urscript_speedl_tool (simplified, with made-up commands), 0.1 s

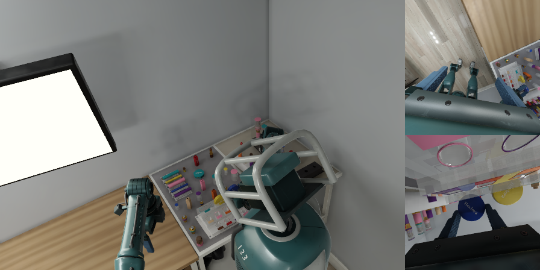R 0 1166 1037, -46 31 83, -88 -1 -48, 57. L -263 867 618, 0 100 0, 19 0 98, 110. Base. Camera 1253, -8 62 78, 99 13 0

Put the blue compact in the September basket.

right: speedl(in_tool([0.040, 0.004, 0.011, 0.00, 0.00, 0.00]), a=5)
right: rq_move(134)
left: speedl(in_tool([0.000, 0.000, 0.000, 0.00, 0.00, 0.00]), a=5)
left: rq_move(0)
set_base([0.000, 0.000, 0.00])
